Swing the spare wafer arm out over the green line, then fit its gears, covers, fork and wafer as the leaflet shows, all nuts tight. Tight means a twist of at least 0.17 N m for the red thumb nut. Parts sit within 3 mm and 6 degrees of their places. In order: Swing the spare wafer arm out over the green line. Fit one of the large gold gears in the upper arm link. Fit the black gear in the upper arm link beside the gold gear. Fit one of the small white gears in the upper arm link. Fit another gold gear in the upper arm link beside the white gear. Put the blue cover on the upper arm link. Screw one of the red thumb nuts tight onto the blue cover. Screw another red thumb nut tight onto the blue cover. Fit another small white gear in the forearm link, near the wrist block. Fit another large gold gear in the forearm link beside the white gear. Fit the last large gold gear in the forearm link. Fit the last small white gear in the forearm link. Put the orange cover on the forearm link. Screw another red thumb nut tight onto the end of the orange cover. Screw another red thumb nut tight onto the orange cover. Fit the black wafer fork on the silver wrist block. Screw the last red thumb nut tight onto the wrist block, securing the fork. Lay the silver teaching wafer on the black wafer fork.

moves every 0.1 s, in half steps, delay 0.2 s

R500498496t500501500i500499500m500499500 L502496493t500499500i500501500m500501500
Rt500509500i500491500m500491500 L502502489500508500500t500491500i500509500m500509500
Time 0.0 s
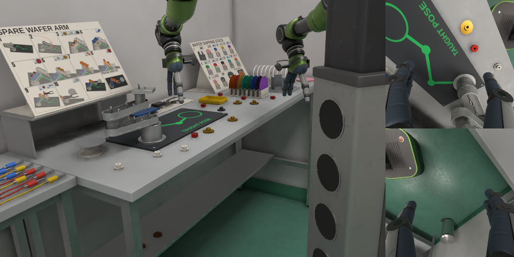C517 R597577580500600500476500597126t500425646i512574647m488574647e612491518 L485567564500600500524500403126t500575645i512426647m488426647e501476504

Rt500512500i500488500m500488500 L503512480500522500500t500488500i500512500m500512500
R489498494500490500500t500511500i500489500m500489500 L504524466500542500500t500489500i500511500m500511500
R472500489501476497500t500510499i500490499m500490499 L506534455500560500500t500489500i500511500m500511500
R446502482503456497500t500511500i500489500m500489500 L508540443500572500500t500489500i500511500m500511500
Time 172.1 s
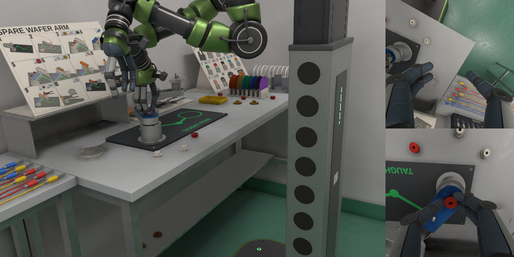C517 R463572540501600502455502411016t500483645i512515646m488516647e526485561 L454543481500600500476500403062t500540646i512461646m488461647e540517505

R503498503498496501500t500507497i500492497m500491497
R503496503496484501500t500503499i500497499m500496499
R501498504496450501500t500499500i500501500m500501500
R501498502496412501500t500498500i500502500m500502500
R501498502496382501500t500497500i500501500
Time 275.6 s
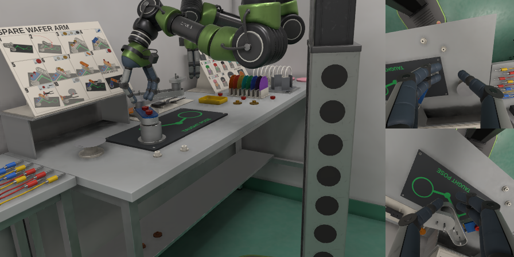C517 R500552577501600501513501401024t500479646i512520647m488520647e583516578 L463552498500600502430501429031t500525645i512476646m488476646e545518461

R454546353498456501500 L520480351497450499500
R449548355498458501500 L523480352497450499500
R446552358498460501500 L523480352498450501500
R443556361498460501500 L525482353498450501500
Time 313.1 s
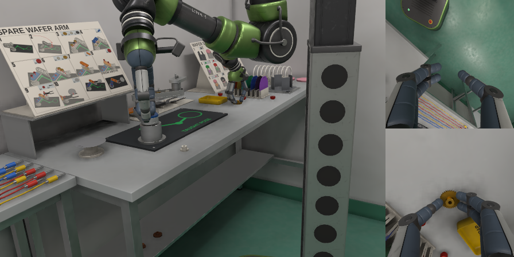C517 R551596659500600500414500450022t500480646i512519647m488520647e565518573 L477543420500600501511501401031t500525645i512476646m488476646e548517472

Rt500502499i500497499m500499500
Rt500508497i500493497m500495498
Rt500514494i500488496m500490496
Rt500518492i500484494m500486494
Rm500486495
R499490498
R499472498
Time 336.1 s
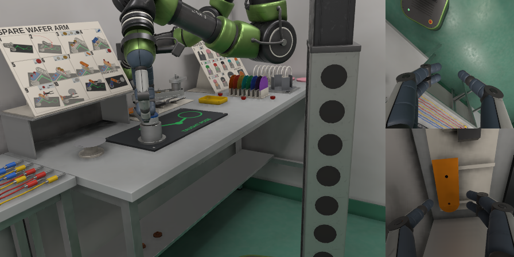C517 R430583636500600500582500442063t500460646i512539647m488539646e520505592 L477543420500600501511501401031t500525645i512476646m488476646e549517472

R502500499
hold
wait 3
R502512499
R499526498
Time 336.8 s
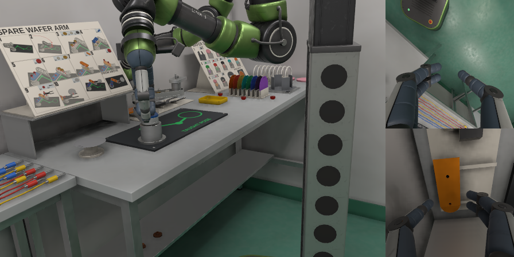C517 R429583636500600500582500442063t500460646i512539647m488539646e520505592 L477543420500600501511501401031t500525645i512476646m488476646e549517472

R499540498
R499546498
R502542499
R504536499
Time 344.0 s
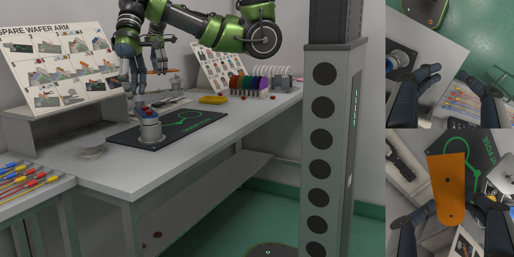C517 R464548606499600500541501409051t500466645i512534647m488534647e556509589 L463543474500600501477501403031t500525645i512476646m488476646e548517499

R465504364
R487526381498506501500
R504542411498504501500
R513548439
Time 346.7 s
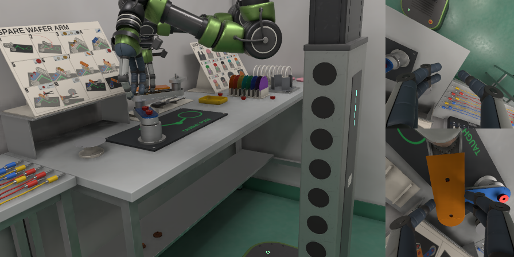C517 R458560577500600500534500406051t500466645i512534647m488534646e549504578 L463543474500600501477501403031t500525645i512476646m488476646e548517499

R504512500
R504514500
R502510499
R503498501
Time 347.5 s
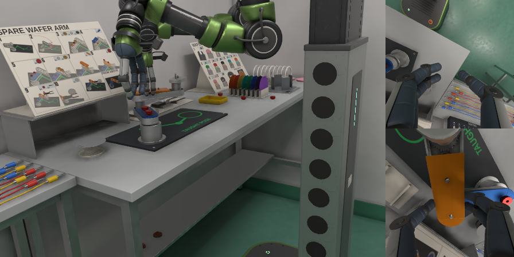C517 R458563577500600500534500406051t500465645i512534646m488533646e549504578 L463543474500600501477501403031t500525645i512476646m488476646e548517499

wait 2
R502498499
R501500497
hold
R504502499500498500500
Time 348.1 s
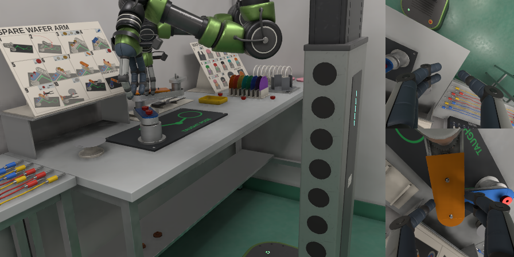C517 R458562576500600500534500406051t500465645i512534646m488533646e549504578 L463543474500600501477501403031t500525645i512476646m488476646e548517499

R504502500
hold
R505502502
R503502503
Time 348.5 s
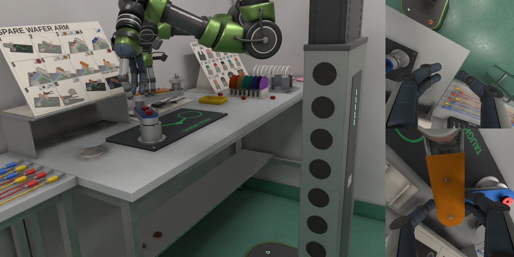C517 R458563576500600500535500406051t500465645i512534646m488533646e549504578 L463543474500600501477501403031t500525645i512476646m488476646e548517499

R503502503500502500500
R501502502500504500500
hold
R500502500500504500500
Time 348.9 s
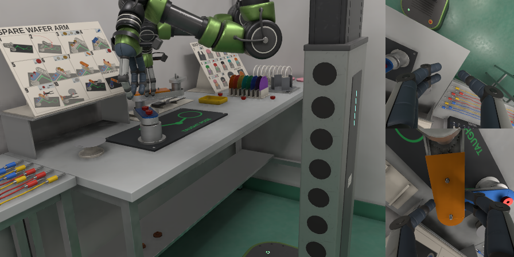C517 R458563576500600500534500406051t500465645i512534646m488533646e549504578 L463543474500600501477501403031t500525645i512476646m488476646e548517499

R502500499
hold
hold
R503500501501498502500
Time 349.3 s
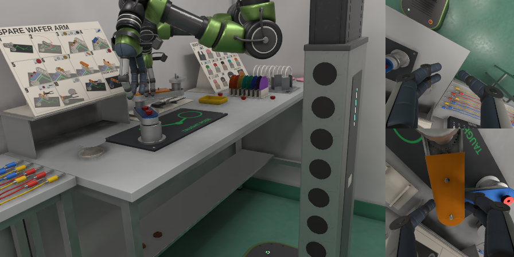C517 R458563576500600500533500405051t500465645i512533646m488533646e548503578 L463543474500600501477501403031t500525645i512476646m488476646e548517499

hold
hold
hold
R503498501t500507499i500494499m500494499
Rt500502500i500499500m500499500
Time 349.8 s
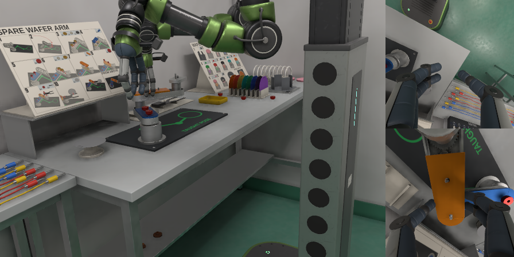C517 R458563576500600500533500406054t500464645i512535646m488535646e549504578 L463543474500600501477501403031t500525645i512476646m488476646e548517499

Rt500499500i500501500m500501500
Rt500497500i500502500m500502500
Rt500496500i500503500m500503500
Rt500496500i500504500m500504500
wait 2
R503492501
R504474500
R509454501
R524438506
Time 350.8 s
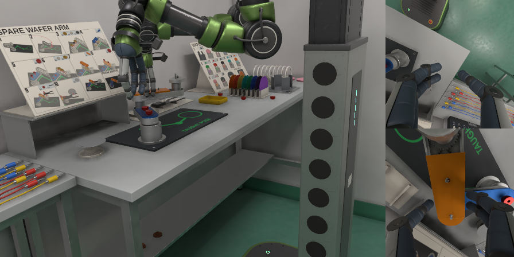C517 R458563576499600500533500406062t500460645i512539646m488539646e549504578 L463543474500600501477501403031t500525645i512476646m488476646e548517499

R545432513500502500500
R575434523499506498500
R600440532499508498500
R624450545499512498500
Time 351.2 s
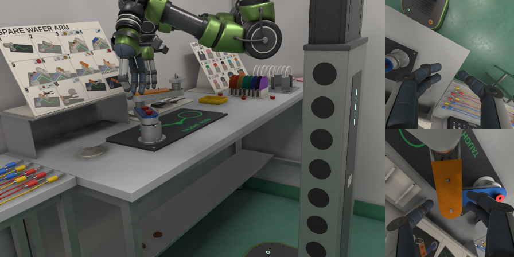C517 R462554577499600500533500406062t500460645i512539646m488539646e554507579 L463543474500600501477501403031t500525645i512476646m488476646e548517499

R637460557500516500500
R647476570502522499500
R649492582501526497500
R648508589501530497500
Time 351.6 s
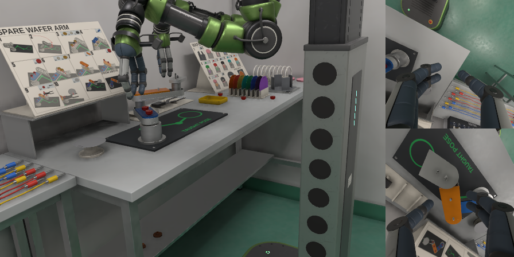C517 R480546584499600500527500404062t500460645i512539646m488539646e570514583 L463543474500600501477501403031t500525645i512476646m488476646e548517499

R642520596499534498500
R634528599499540498500
R628534601499542498500
R625538602502546499500
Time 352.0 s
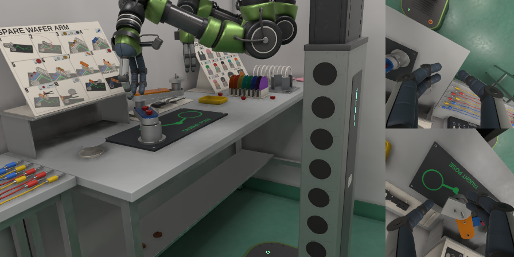C517 R502547599499600500511500401062t500460645i512539646m488539646e589518588 L463543474500600501477501403031t500525645i512476646m488476646e548517499

R623540603502548499500
R618542603502550499500
R618542601502552499500
R618542601501552497500
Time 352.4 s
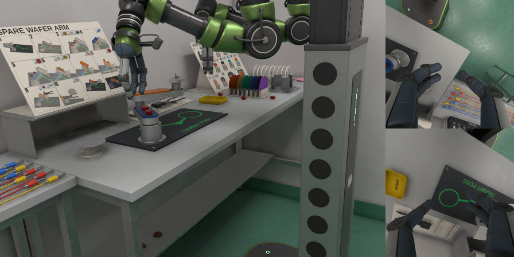C517 R521553615499600499486499401062t500460645i512539646m488539646e604518587 L463543474500600501477501403031t500525645i512476646m488476646e547517499

R618544601501552497500
R619544598502552499500
R621546597502550499500
R624548594502544499500
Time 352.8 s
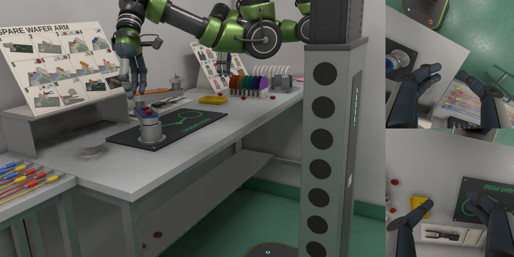C517 R539560631500600499458499409062t500460645i512539646m488539646e611517582 L463543474500600501477501403031t500525645i512476646m488476646e547517499

R626550593502538499500
R628552588504532499500
R629554586503524497500
R628556582503516497500
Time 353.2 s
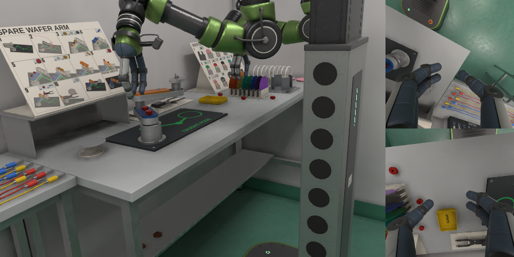C517 R558567646499600499438499421062t500460645i512539646m488539646e611516575 L463543474500600501477501403031t500525645i512476646m488476646e547517499

R627558580
R619558577502500499500
R609556572502494499500
R588548563502492499500
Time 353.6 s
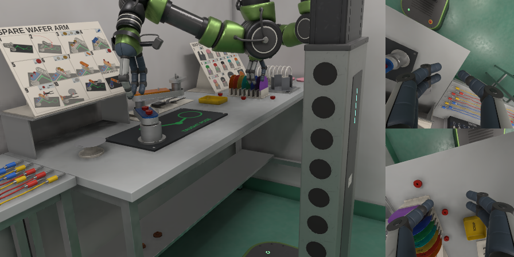C517 R578576659500600499431499427062t500460645i512539646m488539646e606516571 L463543474500600501477501403031t500525645i512476646m488476646e547517499

R569538551504492499500
R548528537504492499500
R532520526
R519510516
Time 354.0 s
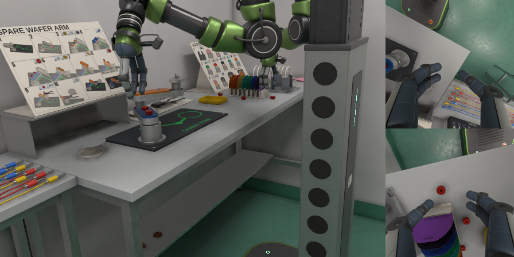C517 R592584669499600499434499425062t500460645i512539646m488539646e601517574 L463543474500600501477501403031t500525645i512476646m488476646e547517499

hold
R505502502
hold
hold
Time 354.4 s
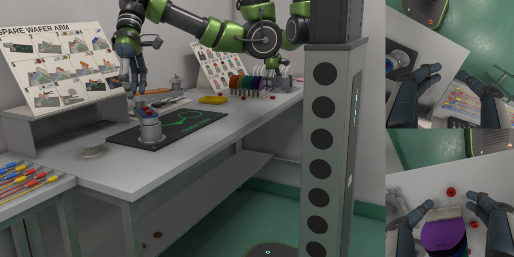C517 R594585672500600500436500424062t500460645i512539646m488539646e600517575 L463543474500600501477501403031t500525645i512476646m488476646e547517499

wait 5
Rt500502500i500498500m500498500
Rt500510500i500490500m500490500
Rt500512500i500488500m500488500
Rt500512500i500488500m500488500
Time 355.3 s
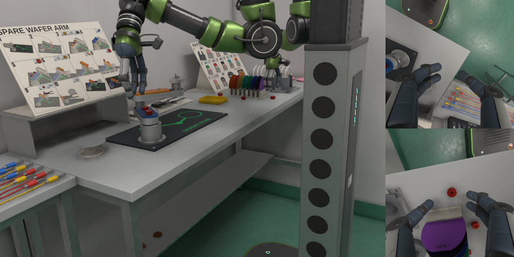C517 R595586672500600500436500424061t500461645i512538646m488538646e600517575 L463543474500600501477501403031t500525645i512476646m488476646e547517499

Rt500501500i500499500m500499500
Rt500505499i500496499m500497499
Rt500504500i500495500m500496500
Ri500496500m500496500
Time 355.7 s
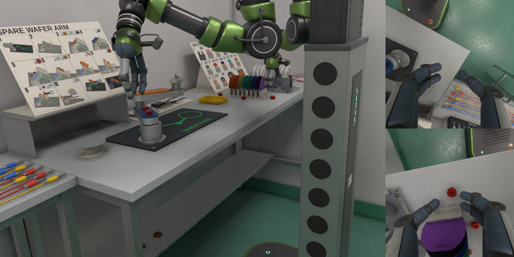C517 R595586672500600500436500424040t500471645i512528646m488528646e600517575 L463543474500600501477501403031t500525645i512476646m488476646e547517499

Ri500496501m500496501
Rt500503500i500498500m500499500
Rt500501500i500499500
Rm500499500
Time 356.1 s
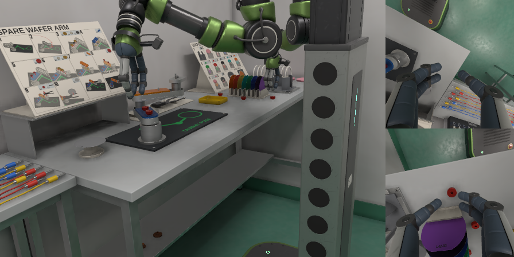C517 R595586672500600500436500424029t500477645i512523647m488523646e600517575 L463543474500600501477501403031t500525645i512476646m488476646e547517499

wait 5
R499508498
R499522496498500501500
R498536494
R499546496
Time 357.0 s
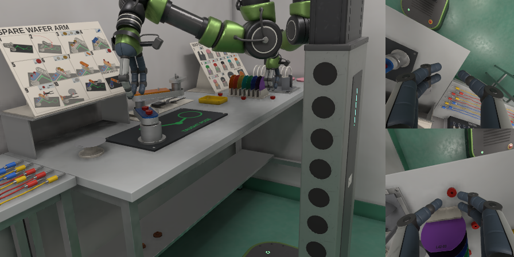C517 R594587672500600500436500424029t500477645i512523647m488523647e600517575 L463543474500600501477501403031t500525645i512476646m488476646e547517499

R499544498
R500540500
R500530500
R502522499
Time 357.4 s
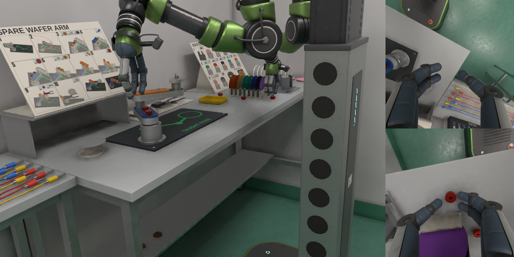C517 R594594671500600499436499424029t500477645i512523647m488523647e600517576 L463543474500600501477501403031t500525645i512476646m488476646e547517499

hold
hold
hold
hold
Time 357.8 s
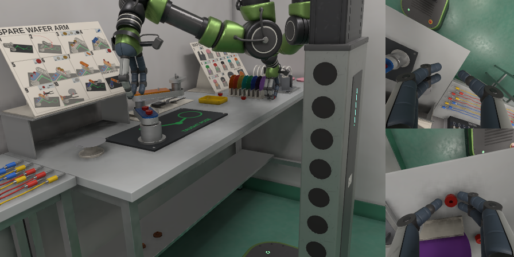C517 R594597671500600499436499424029t500477645i512523647m488523647e600517577 L463543474500600501477501403031t500525645i512476646m488476646e547517499

Rt500504500i500495500m500495500
hold
Rt500504500i500495500m500495500
Rt500504500i500495500m500495500
Rt500504500i500495500m500495500
Rt500499500i500500499m500495500
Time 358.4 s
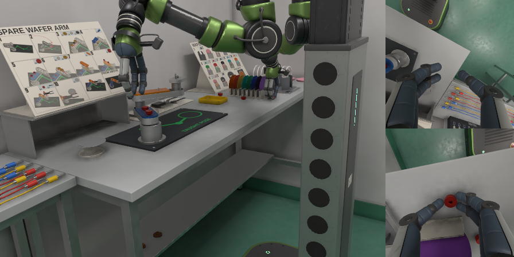C517 R594597671500600499436499424020t500481645i512518647m488518647e600517577 L463543474500600501477501403031t500525645i512476646m488476646e547517499

Rt500502499i500498499m500498499
Rt500507497i500495498m500496498
Rt500510496i500493498m500495497
Rt500508497i500494498m500496498
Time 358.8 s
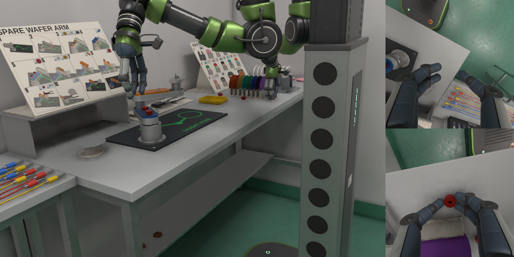C517 R594597671500600499436499424018t500481645i512517646m488515647e600517577 L463543474500600501477501403031t500525645i512476646m488476646e547517499

R501494497t500507498
R499474498
R492450490
R472422477500498500500
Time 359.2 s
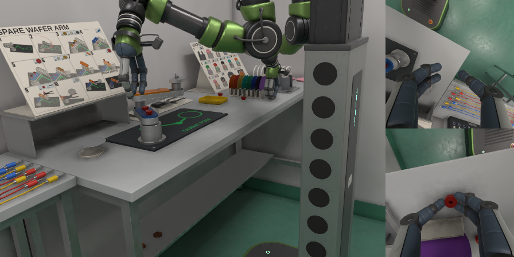C517 R594596671500600499436499424016t500483645i512517646m488515646e600517576 L463543474500600501477501403031t500525645i512476646m488476646e547517499

R448402458500496500500
R421390440500492500500t500507498i500493498m500494498
R404388428500490500500t500508497i500492498
R391392422500484500500t500509497m500493498
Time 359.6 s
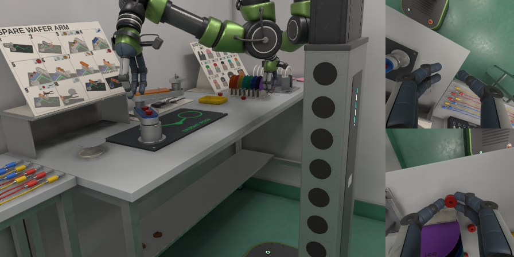C517 R589584667500600500436500423016t500483645i512517646m488515646e603516571 L463543474500600501477501403031t500525645i512476646m488476646e547517499

R383400423498478501500i500491497
R374412428498470501500
R370424430498462501500
R365434434498454501500
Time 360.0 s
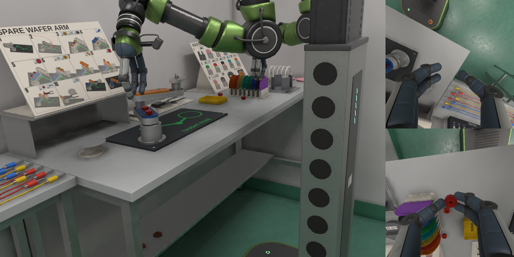C517 R572567656501600501444501417016t500483645i512517647m488515646e611515570 L463543474500600501477501403031t500525645i512476646m488476646e547517499

R364444436496448501500
R364452436496442501500
R366458436496438501500
R367462433498436501500
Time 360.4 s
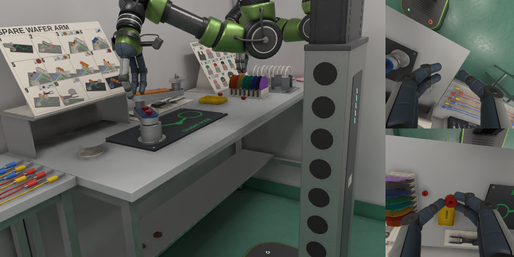C517 R551557646501600501466501406016t500483645i512517646m488515646e612517578 L463543474500600501477501403031t500525645i512476646m488476646e547517499

R370466430498436501500
R373468424498434501500
R376470421499434503500
R376470417499434503500
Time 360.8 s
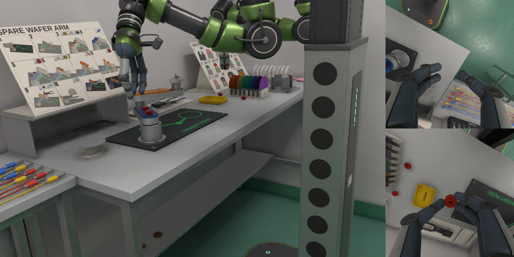C517 R530551635501600500499500400016t500483645i512517646m488515646e605518585 L463543474500600501477501403031t500525645i512476646m488476646e547517499

R379472413499434503500
R378474412498434501500
R380478411498434501500
R380480411498434501500
